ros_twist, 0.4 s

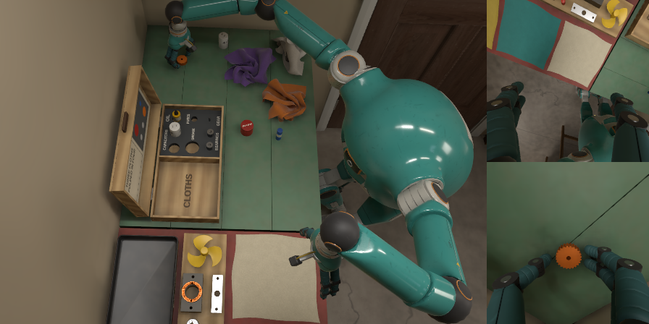R 540 -610 779, 0 -2 -100, 87 50 -1, 49, tips 0 -33 145, 12 32 147, -12 32 147. L 445 297 1095, 0 0 -100, 0 -100 0, 126, tips 0 75 145, 12 -74 147, -12 -74 147. Base. Camera 722 465 2126, -17 -40 -90, -95 32 4

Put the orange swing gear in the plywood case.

right_twist: {linear: {x: 0.000, y: 0.000, z: -0.004}, angular: {x: 0.00, y: 0.00, z: 0.00}}
right_gripper: {position: 0.045}
right_thumb: {thumb_x: 0.000, thumb_y: 0.008, thumb_z: 0.000}
right_index: {index_x: 0.000, index_y: -0.007, index_z: 0.000}
right_middle: {middle_x: 0.000, middle_y: -0.007, middle_z: 0.000}
left_twist: {linear: {x: 0.000, y: 0.000, z: 0.000}, angular: {x: 0.00, y: 0.00, z: 0.00}}
left_gripper: {position: 0.126}
left_thumb: {thumb_x: 0.000, thumb_y: 0.000, thumb_z: 0.000}
left_index: {index_x: 0.000, index_y: 0.000, index_z: 0.000}
left_middle: {middle_x: 0.000, middle_y: 0.000, middle_z: 0.000}
cmd_vel: {linear: {x: 0.000, y: 0.000}, angular: {z: 0.000}}
